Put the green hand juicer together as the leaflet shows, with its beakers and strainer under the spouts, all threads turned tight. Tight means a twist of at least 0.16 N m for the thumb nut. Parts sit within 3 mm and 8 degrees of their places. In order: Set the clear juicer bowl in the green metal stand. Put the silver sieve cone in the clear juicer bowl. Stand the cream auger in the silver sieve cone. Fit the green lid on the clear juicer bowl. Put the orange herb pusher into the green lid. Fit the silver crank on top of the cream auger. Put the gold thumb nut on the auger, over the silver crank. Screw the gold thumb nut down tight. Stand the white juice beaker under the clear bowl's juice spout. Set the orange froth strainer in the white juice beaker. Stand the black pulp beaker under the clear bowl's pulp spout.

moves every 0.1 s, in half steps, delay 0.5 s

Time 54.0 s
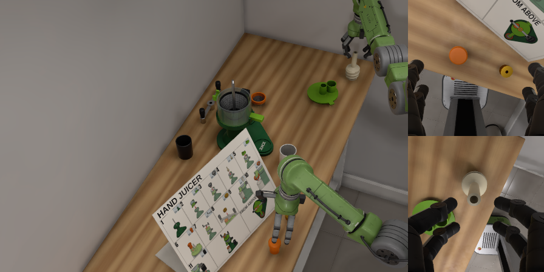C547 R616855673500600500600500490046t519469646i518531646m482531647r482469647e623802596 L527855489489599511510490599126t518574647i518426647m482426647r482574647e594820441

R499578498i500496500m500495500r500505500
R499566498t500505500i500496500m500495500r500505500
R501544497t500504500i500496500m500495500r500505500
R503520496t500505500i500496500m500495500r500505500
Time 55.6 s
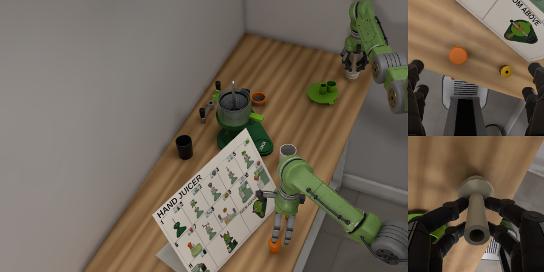C547 R616872673500600500600500490016t519485647i518518647m482513647r482487647e623809596 L527855489489599511510490599126t518574647i518426647m482426647r482574647e594820441

hold
Ri500485494
hold
hold
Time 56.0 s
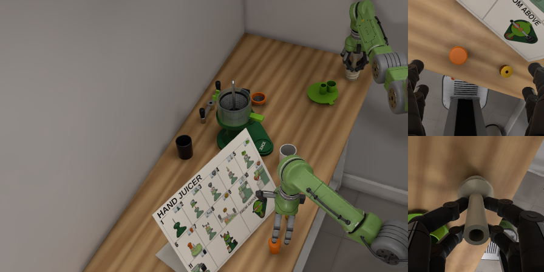C547 R616872673500600500600500490014t519486646i518516646m482506644r482494644e623809596 L527855489489599511510490599126t518574647i518426647m482426647r482574647e594820441

hold
R501494497
R501478497
R500456496501502502500
R489428492501510502500
R472408485500518500500
R445412476500518500500
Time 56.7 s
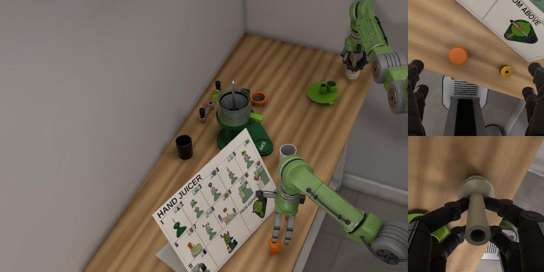C547 R616872673500600500600500490013t519487646i518516646m482506644r482494644e623809596 L527855489489599511510490599126t518574647i518426647m482426647r482574647e594820441

R424430464500514500500
R410440458500512500500
R407446457501512502500
R406450455501512502500
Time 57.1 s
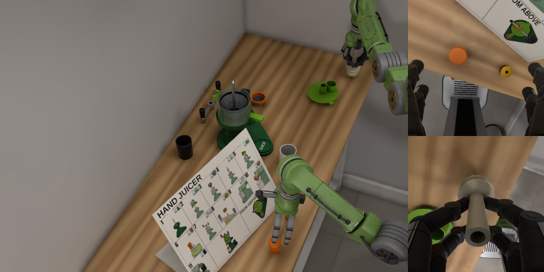C547 R613859672500600501599500483013t519487646i518516646m482506644r482494644e622805595 L527855489489599511510490599126t518574647i518426647m482426647r482574647e594820441

R406452455500510500500
R408452454500510500500
R408452454501510502500e457468481 Le498502501
R409452452501510502500
